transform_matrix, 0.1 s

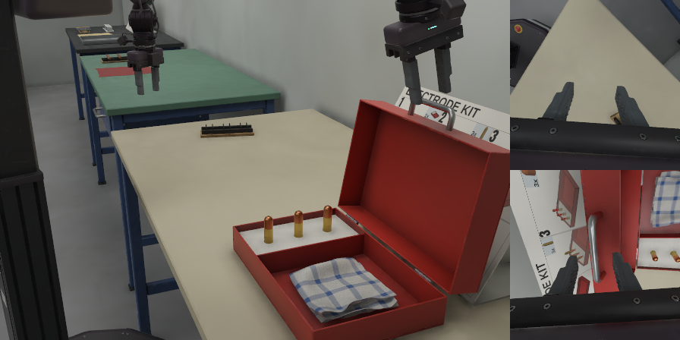R 425 -682 1136, 24 -6 -97, -94 23 -25, 45. L 382 337 970, 0 0 -100, 94 35 0, 55. Base. Camera -304 -1238 1333, 53 77 -35, 82 -57 -1
right matrix: -0.243 -0.939 0.244 0.425 -0.970 0.235 -0.064 -0.682 0.003 -0.253 -0.968 1.136; gripper: 0.045
left matrix: -0.351 0.936 0.000 0.382 0.936 0.351 -0.002 0.337 -0.002 -0.001 -1.000 0.970; gripper: 0.055
base: 0.000 0.000 0.000

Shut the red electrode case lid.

right matrix: -0.243 -0.938 0.245 0.429 -0.970 0.235 -0.064 -0.684 0.003 -0.254 -0.967 1.118
left matrix: -0.351 0.936 -0.001 0.382 0.936 0.351 -0.004 0.337 -0.003 -0.002 -1.000 0.970
